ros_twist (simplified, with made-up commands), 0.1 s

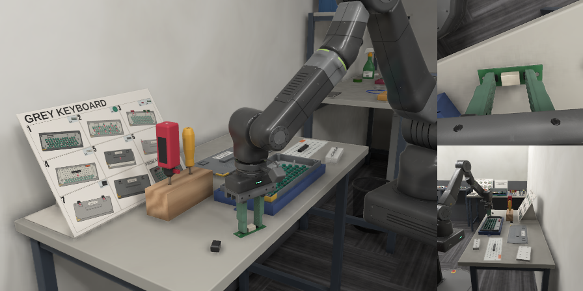R 224 502 18, 0 0 -100, 2 100 0, 36. Base. Camera -374 1085 448, 74 -61 -28, -64 -77 -2

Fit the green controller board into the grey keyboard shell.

twist: {linear: {x: 0.000, y: 0.000, z: 0.000}, angular: {x: 0.00, y: 0.00, z: 0.00}}
gripper: {position: 0.018}
cmd_vel: {linear: {x: 0.000, y: 0.000}, angular: {z: 0.00}}
